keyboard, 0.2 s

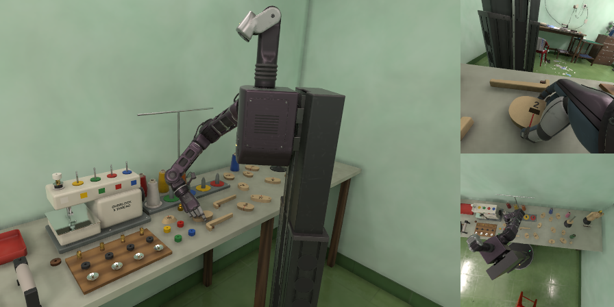R -87 612 1060, 48 86 19, 39 -2 -92, 35, tips 13 6 105, 12 72 105, 5 36 56, -8 34 50, -18 33 45. Base. Camera 625, 1 30 95, 100 -5 0

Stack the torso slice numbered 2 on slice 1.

> a2 r19 w2 e4 x15 middle 0 0 -2
